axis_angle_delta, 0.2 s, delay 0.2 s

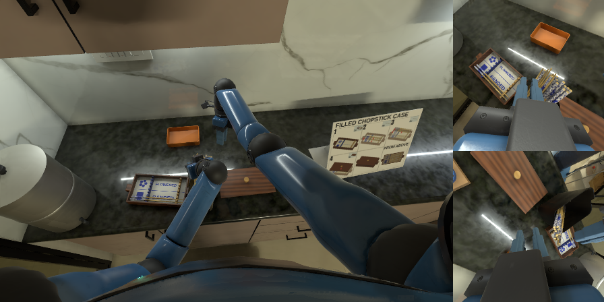R 614 -38 1028, -29 9 -95, -83 46 30, 20. L 510 88 1017, 55 40 -73, 41 -89 -18, 10. Base. Head -6 57. Camera 100 -7 1745, 54 -5 -84, -10 -100 0

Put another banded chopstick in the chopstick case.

right position: 0.0 0.0 0.0
left position: 1.1 -8.6 1.3; rotation: 0.53 -0.23 -0.82 21.1
base: 0.0 0.0 0.0
